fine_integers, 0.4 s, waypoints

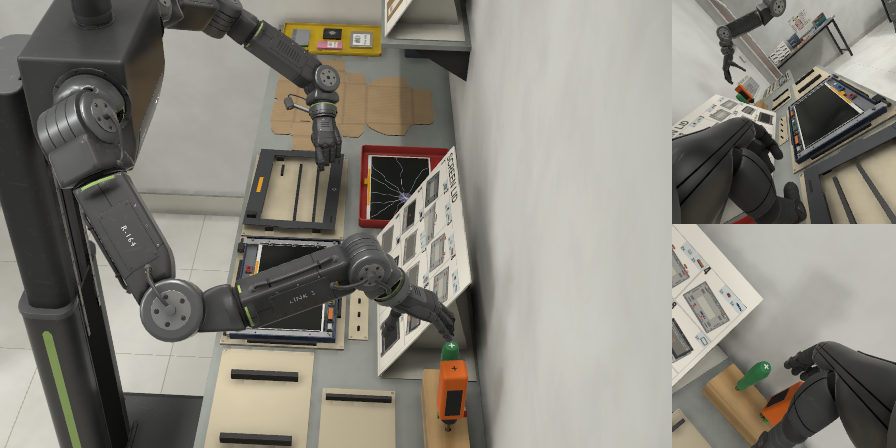R 603 -281 254, -1 1 -100, 98 18 0, 81, tips 12 -11 103, 18 89 104, 3 90 105, -11 90 102, -23 86 87. L 407 343 121, 1 -26 -97, -18 95 -26, 17, tips 14 -19 90, 14 -61 92, 6 -36 63, -8 -34 55, -18 -33 50. Base. Camera 497 -1325 1340, -2 77 -64, 100 5 2
60345,-28149,25436,-20024,-24086,-54,8060,1247,-1057,10315,1778,8884,10433,313,8965,10505,-1066,8992,10218,-2322,8633,8661,40700,34295,12080,2750,-30864,4087,1735,1412,-1871,9036,1404,-6087,9151,558,-3646,6291,-797,-3363,5518,-1786,-3273,4995,0,0,0

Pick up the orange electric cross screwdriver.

65946,-33325,25848,-21400,-23079,-87,8060,1248,-1047,10344,1808,8877,10421,313,8979,10503,-1087,9026,10181,-2345,8810,8621,40698,34297,12070,2750,-30856,4096,1757,1425,-1884,9031,1407,-6093,9148,556,-3646,6300,-801,-3375,5508,-1783,-3276,5041,0,-4,1
